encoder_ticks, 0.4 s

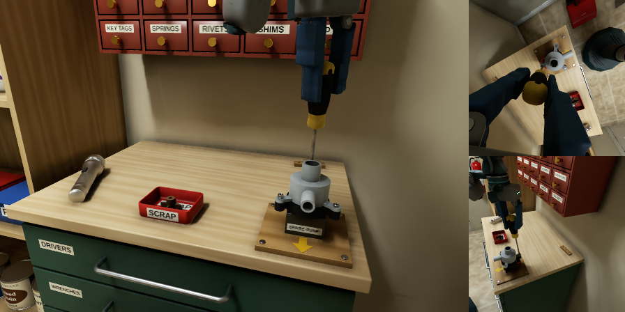R joints 50 34 88 -1 52 -74, 429 -482 232, 6 -9 -99, -41 90 -11, 31. Torso joints 327. Camera 15 -307 284, 93 -13 -34, -13 -99 3
2617,2430,3053,2035,2639,1205,31,327

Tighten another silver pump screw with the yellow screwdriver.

2614,2452,3014,2048,2679,1576,0,327
